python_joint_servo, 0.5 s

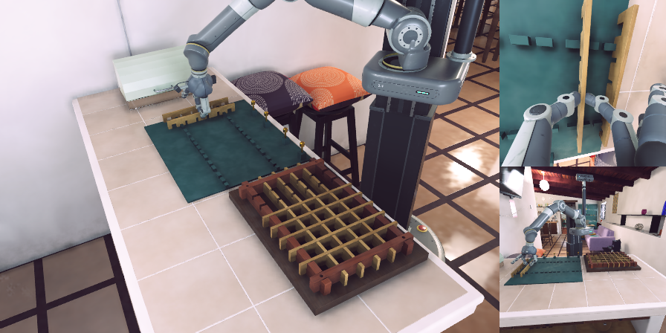R joints 70 61 -2 67 -25 51 46, 257 -702 49, -11 -18 -98, -53 -82 21, 2, tips 0 -14 175, 30 118 163, 0 11 178, -30 117 163. Torso joints 863. Base. Camera 1379 244 794, -68 -45 -58, -51 86 -6
arm.servo_j([1.220, 1.073, -0.028, 1.174, -0.434, 0.895, 0.811])
arm.gripper.move(0.002)
arm.move_thumb(0.000, -0.014, 0.175)
arm.move_index(0.030, 0.118, 0.163)
arm.move_middle(0.000, 0.011, 0.178)
arm.move_ring(-0.030, 0.117, 0.163)
torso.move(0.863)
base.move(0.000, 0.000, 0.000)

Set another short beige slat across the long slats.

arm.servo_j([1.209, 0.983, -0.037, 1.205, -0.437, 0.964, 0.774])
arm.gripper.move(0.000)
arm.move_thumb(0.000, 0.004, 0.167)
arm.move_index(0.030, 0.105, 0.171)
arm.move_middle(0.000, -0.016, 0.163)
arm.move_ring(-0.030, 0.102, 0.173)
